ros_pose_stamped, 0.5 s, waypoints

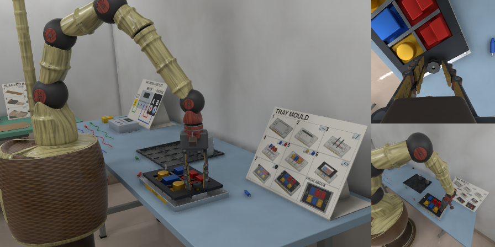R 446 -369 870, -1 -1 -100, 92 -40 -1, 44. Base. Camera -35 -1548 1376, 35 91 -23, 92 -37 -7
pose: {position: {x: 0.4461, y: -0.3688, z: 0.8703}, orientation: {x: -0.836, y: -0.549, z: 0.008, w: 0.001}}
gripper: {position: 0.0436}
base: {forward: 0.0000, left: 0.0000, turn_left: 0.000}

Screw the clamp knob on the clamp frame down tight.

pose: {position: {x: 0.4451, y: -0.3687, z: 0.8698}, orientation: {x: -0.546, y: -0.838, z: 0.005, w: 0.002}}
